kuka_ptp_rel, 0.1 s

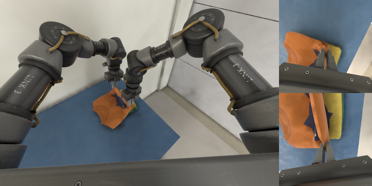R joints 102 -4 -122 93 -47 16 -33, 461 36 905, -12 15 -98, 65 -74 -19, 7. L joints 99 -2 -132 60 -68 29 6, 602 145 905, -12 16 -98, 56 -80 -20, 7. Torso joints 758. Base. Head -3 53. Camera 125 -4 1446, 61 -3 -80, -5 -100 0

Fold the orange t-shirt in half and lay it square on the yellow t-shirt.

R: PTP_REL {A1 0.43, A2 -0.02, A3 0.49, A4 0.41, A5 0.10, A6 0.31, A7 -0.39}
R: GRIP(6.5)
L: PTP_REL {A1 0.74, A2 0.48, A3 0.08, A4 1.16, A5 -0.37, A6 0.19, A7 -0.69}
L: GRIP(6.4)
